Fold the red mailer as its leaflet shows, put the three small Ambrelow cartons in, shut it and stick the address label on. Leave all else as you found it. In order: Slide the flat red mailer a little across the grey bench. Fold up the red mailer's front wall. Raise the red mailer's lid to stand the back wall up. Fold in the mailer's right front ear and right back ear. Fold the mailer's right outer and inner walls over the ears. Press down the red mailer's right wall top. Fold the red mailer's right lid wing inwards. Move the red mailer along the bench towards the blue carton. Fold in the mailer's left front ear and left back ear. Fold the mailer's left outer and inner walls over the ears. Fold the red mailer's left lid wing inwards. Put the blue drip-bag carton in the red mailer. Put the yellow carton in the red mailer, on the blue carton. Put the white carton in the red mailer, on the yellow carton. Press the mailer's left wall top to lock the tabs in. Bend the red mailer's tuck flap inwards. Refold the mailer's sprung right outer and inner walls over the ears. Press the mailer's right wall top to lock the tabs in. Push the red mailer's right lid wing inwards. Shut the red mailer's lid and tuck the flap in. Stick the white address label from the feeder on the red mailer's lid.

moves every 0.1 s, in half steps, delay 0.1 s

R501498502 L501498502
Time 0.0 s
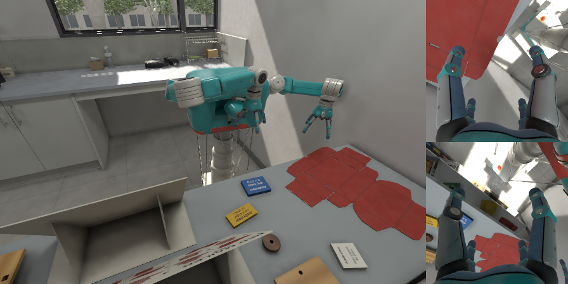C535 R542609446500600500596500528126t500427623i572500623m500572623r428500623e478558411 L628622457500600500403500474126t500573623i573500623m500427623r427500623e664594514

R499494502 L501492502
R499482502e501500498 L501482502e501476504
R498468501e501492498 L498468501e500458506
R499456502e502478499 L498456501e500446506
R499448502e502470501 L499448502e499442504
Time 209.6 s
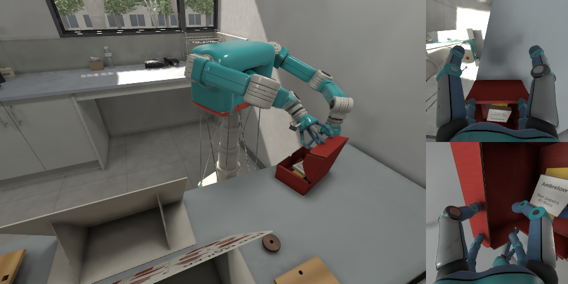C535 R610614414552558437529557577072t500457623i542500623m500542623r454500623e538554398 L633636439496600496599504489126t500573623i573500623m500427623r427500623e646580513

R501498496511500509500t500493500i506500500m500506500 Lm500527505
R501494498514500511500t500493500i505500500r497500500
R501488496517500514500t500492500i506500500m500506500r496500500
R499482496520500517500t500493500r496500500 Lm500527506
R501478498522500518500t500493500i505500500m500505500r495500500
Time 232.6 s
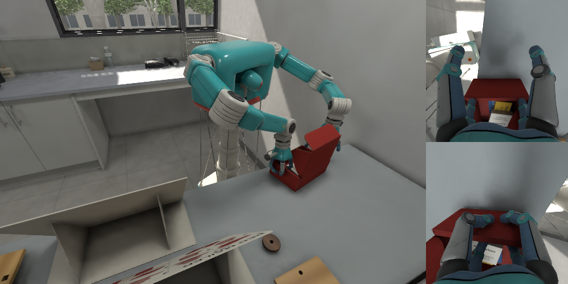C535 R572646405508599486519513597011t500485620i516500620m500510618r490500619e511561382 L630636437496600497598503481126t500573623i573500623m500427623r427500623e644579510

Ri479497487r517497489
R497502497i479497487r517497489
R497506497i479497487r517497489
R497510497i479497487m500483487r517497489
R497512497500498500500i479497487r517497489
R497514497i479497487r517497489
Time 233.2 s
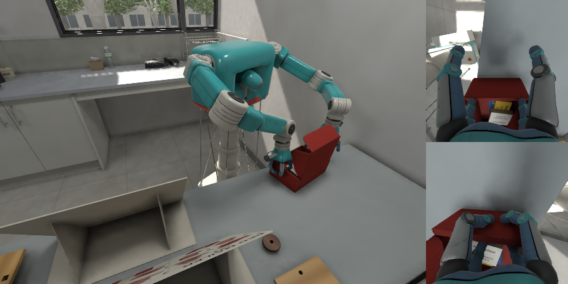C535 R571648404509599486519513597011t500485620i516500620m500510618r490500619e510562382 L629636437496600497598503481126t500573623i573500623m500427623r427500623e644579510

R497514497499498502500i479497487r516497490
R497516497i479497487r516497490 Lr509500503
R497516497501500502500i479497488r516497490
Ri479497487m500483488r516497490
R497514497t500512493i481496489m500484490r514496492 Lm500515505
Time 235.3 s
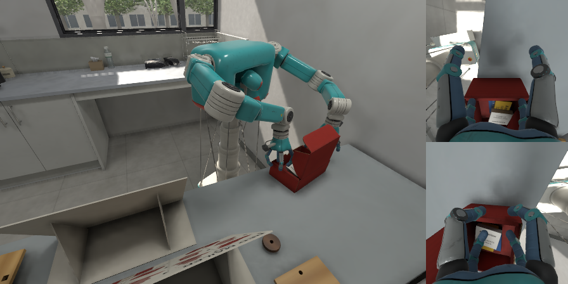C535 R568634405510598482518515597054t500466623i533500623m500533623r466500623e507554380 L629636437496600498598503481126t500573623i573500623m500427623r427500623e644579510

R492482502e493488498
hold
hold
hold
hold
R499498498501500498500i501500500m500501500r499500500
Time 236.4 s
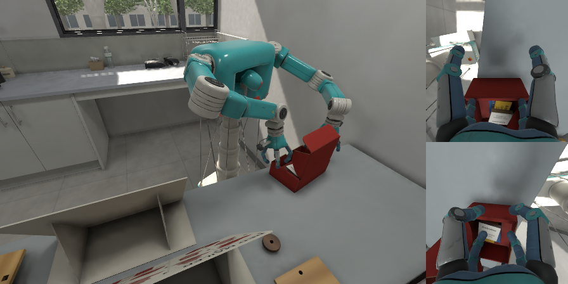C535 R564629404518598490518507598058t500464623i536500623m500536623r464500623e493549377 L629636437496600498598503481126t500573623i573500623m500427623r427500623e644579510

R470486471525494472500t500498500i502500500m500502500r498500500
R479488471527494471500t500499500 Lm500515504
R489490470527494471500t500499500i502500500m500502500r498500500
R503492468527494471500t500499500
R515492466525494472500t500498500i502500500m500502500r498500500
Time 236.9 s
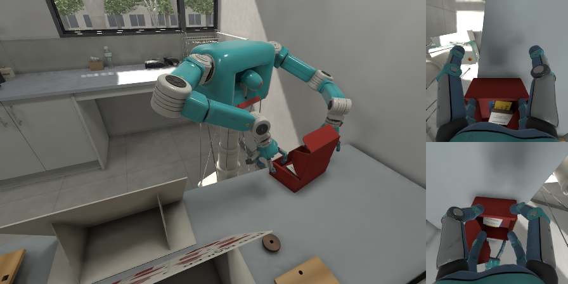C535 R558626397544589514512479597062t500462623i538500623m500538623r462500623e469549377 L629636437496600498598503481126t500573623i573500623m500427623r427500623e644579510

R521492465525496472500
R523492466527496471500t500498500i502500500m500502500r498500500
R524494470527494471500
R527496473526494469500t500498500i502500500m500502500r498500500
R531498478526496469500t500499500
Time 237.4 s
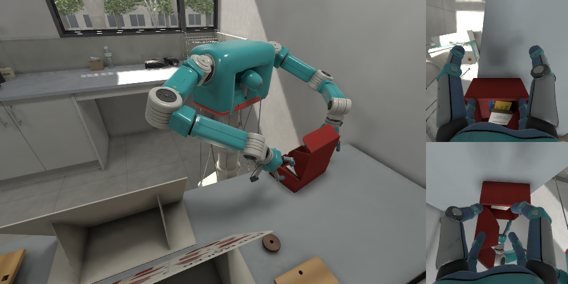C535 R563624388564569534500456590067t500460623i540500623m500540623r460500623e463560379 L629636437496600497598503481126t500573623i573500623m500427623r427500623e644579510

R535502483526496469500
R536502489523496472500e525586520
R538502495520496477500t500501500i499500500m500499500r501500500e532580522
R540502509512498486500e531558518 L502522508
R540500521505500494500t500504500i496500500m500496500r504500500e526534511
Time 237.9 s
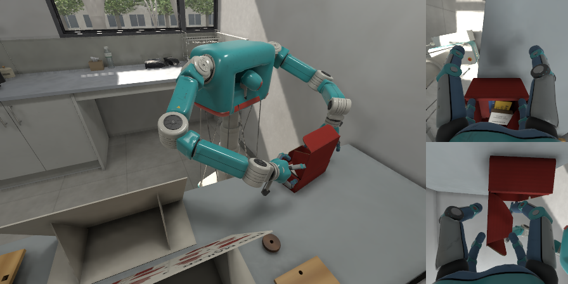C535 R573623383577539551481438576069t500459623i541500623m500541623r459500623e468582384 L629636437496600497598503481126t500573623i573500623m500427623r427500623e644579510

R539498526t500506499i492500499m500492499r509500499
R535496525t500503500i497500500m500497500r503500500
R529494520t500503500i496500500m500496500r504500500
R524494516t500510498i487500497m500487497r513500497 Lr509500504
R520494511t500517495i477500492m500477493r524500492 Lm500515505
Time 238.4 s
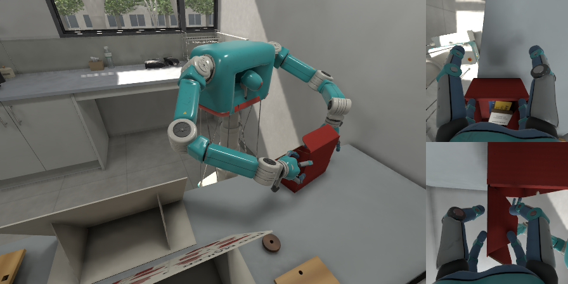C535 R582623389578536551479437575058t500464623i536500623m500535623r464500623e475587385 L629636437496600498598503481126t500573623i573500623m500427623r427500623e644579510

R519494509t500516495i477500492m500477492r524500491
R517496507t500512495i482500492m500481492r520500491
R514496506t500508497i490500496m500489496r513500495 Lr509500503
R512498505m500494498r507500498
R514496504t500501500i499500501m500494498r506500498
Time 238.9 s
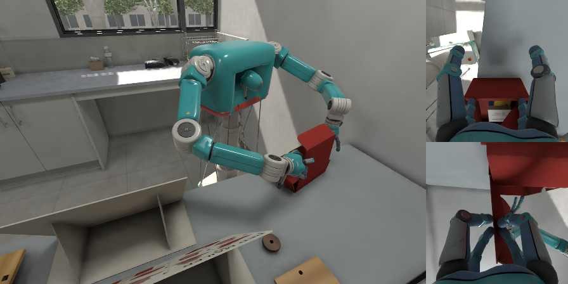C535 R586622391578536551479437575018t500482617i510500614m500514616r485500616e478587385 L629636437496600497598503481126t500573623i573500623m500427623r427500624e644579510

R514496504i499500500m500495497r506500497
R514494504
R514494504t500501499i498500499
R514496504 Lr509500502
R513496502m500496498
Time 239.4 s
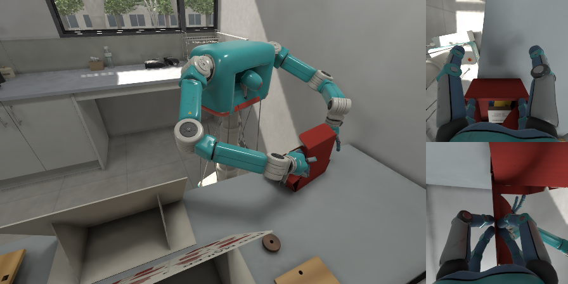C535 R589620392578536551480437575013t500485617i509500614m500511615r488500615e480587384 L630636437497600498598503481126t500573623i573500623m500427623r427500624e644579510

R513496502
R514496504 Lr508500503
R514496504
R513496502 Lr507500503
hold
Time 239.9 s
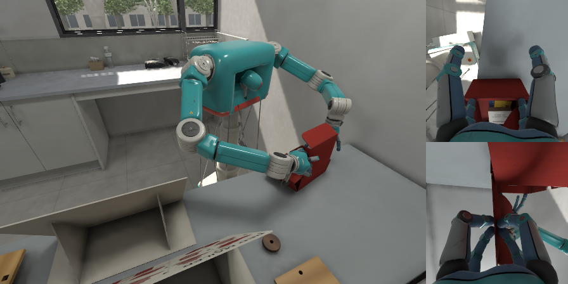C535 R591619391578536551480437575012t500485616i509500614m500511615r488500615e481586384 L630636438497600498598503481126t500573623i573500623m500427623r428500623e644579510

R509498503
hold
Lr506500502
hold
Lm500516505r505500502
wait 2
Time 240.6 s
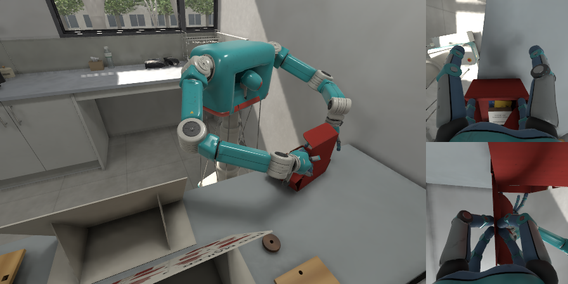C535 R591619391578536551480437575012t500485616i509500614m500511615r488500615e482586384 L630636438497600497598502482126t500573623i573500623m500427623r429500623e644579510

hold
Lr504500502
hold
hold
hold
Lm500517505r503500501
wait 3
Lr502500501
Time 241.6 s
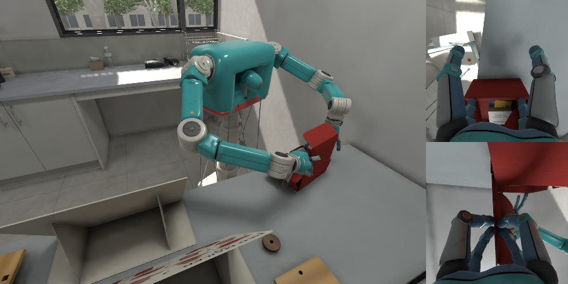C535 R591619391578536551480437575012t500485616i509500614m500511615r488500615e482586384 L630636438497600497598502482126t500573623i573500623m500427623r428500624e644579510

hold
hold
Lr502500501
hold
hold
Lr501500501
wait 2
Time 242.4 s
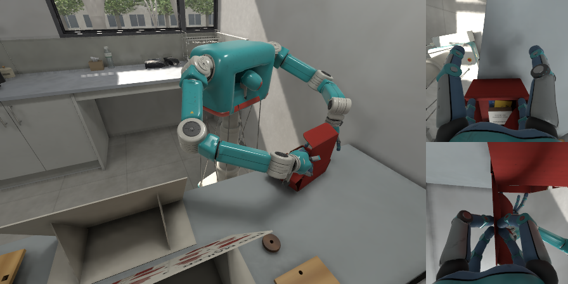C535 R591619391578536551480437575012t500485616i509500614m500511615r488500615e482586384 L630636438497600498598503482126t500573623i573500623m500427623r428500624e644579510

hold
hold
Lr501500500
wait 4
Lr500500501
Lr500500501
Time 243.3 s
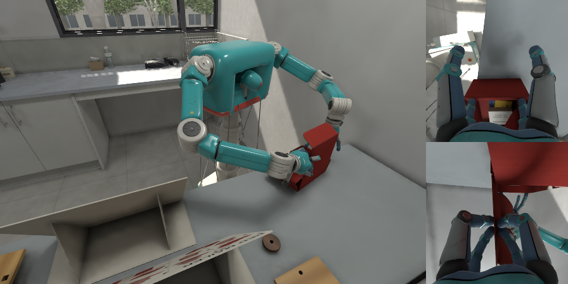C535 R591619391578536551480437575012t500485616i509500614m500511615r488500615e482586384 L630636438496600498598503482126t500573623i573500623m500427623r428500623e644579510

Lr500500501
Lr500500499
Lr500500499
hold
hold
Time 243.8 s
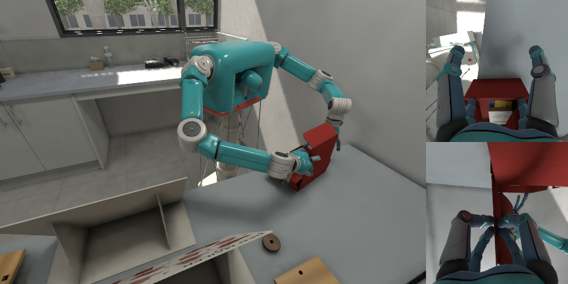C535 R591619391578536551480437575012t500485616i509500614m500511615r488500615e482586384 L630636438496600498598503482126t500573623i573500623m500427623r428500623e644579510

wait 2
Lm500516505
hold
R503500503
R501502502 Lr499500500
R498502499
R497502497
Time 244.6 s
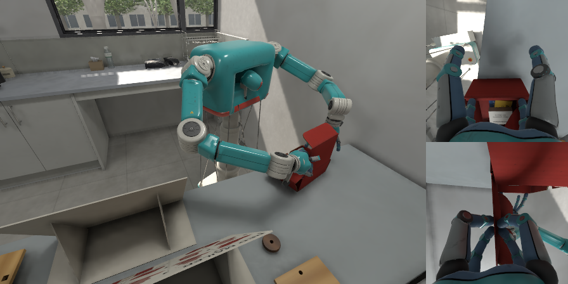C535 R591619391578536551480437575012t500485616i509500614m500511615r488500615e482586384 L630636438496600498598503482126t500573623i573500623m500427623r427500623e644579510

R494502495
R492502494
R492502494t500497502i501500501m500499500r502500499
R492500494t500494503i505500502m500504502r498500501e495494497 Lr500500501
R493500496i504500502m500503502r499500501 Lr501500501
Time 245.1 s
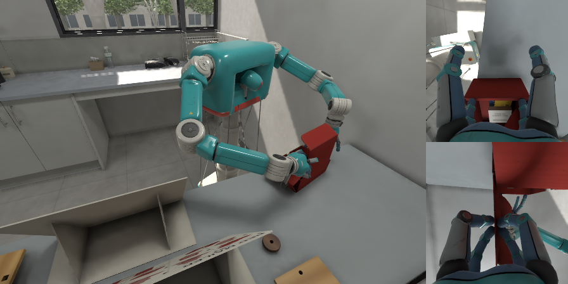C535 R589621390578536551479437575013t500485616i510500615m500511615r488500616e481587385 L629636437496600498598504481126t500573623i573500623m500427623r426500623e644579510

R496500499t500507499i493500498m500492498r509500498
R496502501t500505500i496500500m500495500r505500500
R496502501t500495503i509500505m500508504r492500504
R496502501t500485506i520500507m500518506r483500506 Lr502500501
R496502501t500489504i516500506m500516505r485500505
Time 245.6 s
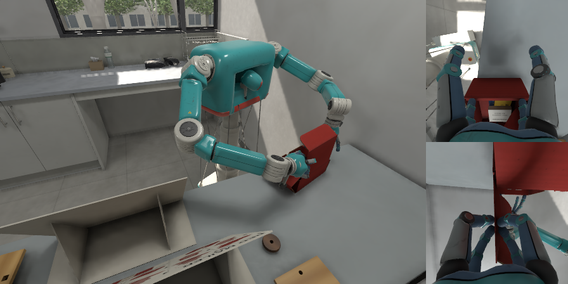C535 R588621390578536551480437575013t500485618i510500617m500512618r488500618e479586384 L629636437496600498598504481126t500573623i573500623m500428623r426500623e644579510

R496502499t500489502i515500503m500515503r482500503
R493502498t500496500i506500501m500506501r491500501 Lr503500501
R491502497t500492500i509500500m500511500r491500500
R488502495t500497500i504500500m500507500r498500500
R488504493t500493500i508500500m500511500r495500500 Lr503500501
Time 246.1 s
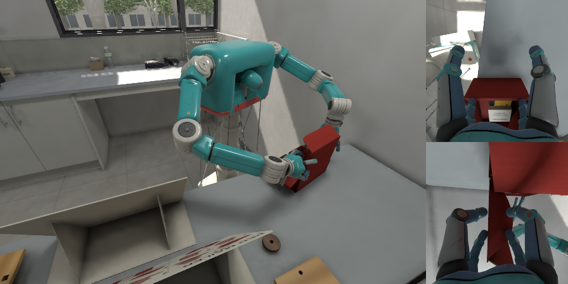C535 R586622390578536551479437575050t500468623i531500623m500532623r466500624e478587385 L629636437496600498598504481126t500573623i573500623m500428623r426500623e644579510

R488504493t500496500i505500500m500504500r497500500 Lm500515505
R486504494t500493500i508500500m500505500r493500500 Lr504500501
R485502492t500496500i504500500m500501500r496500500
R480502489t500493500i507500500m500505500r493500500
R474502485t500496500i504500500m500503500r496500500 Lr504500502
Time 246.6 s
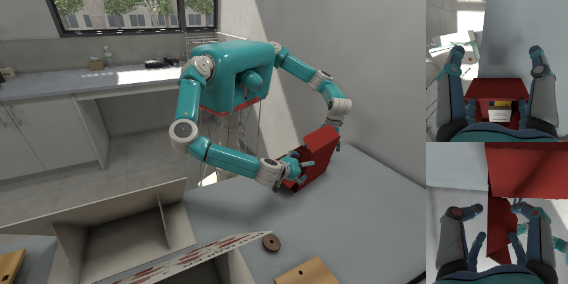C535 R582623388578536551480437575067t500460623i540500623m500541623r460500624e475587385 L629636437496600498598504481126t500573623i573500623m500427623r426500622e644579510

R469502480t500495500i506500500m500505500r495500500
R465502475m500504500e477494501
R460502477501502502500t500496500i505500500m500505500r495500500e472488498 Lr505500502
R456498480500504506500t500496500i504500500m500504500
R457494494496508516500t500495500i505500500m500505500r495500500
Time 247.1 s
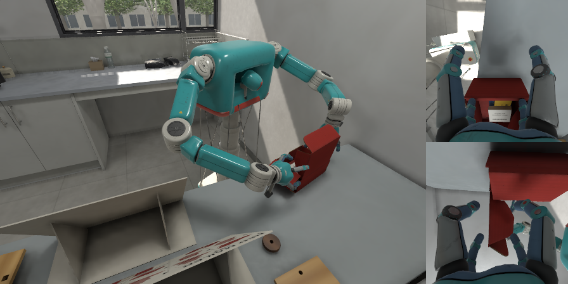C535 R573624383578536551481437575079t500453623i547500623m500546623r454500624e469586385 L629636437496600498598504481126t500573623i573500623m500427623r426500623e644579510

R458492506494512523500m500504500 Lr505500503
R458490515494514527500t500495500i506500500m500506500r494500500
R460490518492516530500t500497500i504500500m500504500r496500500
R466494527493516531500t500494500i506500500m500506500r494500500 Lm500515504r506500502
R477498534492516530500t500497500i503500500m500503500r497500500
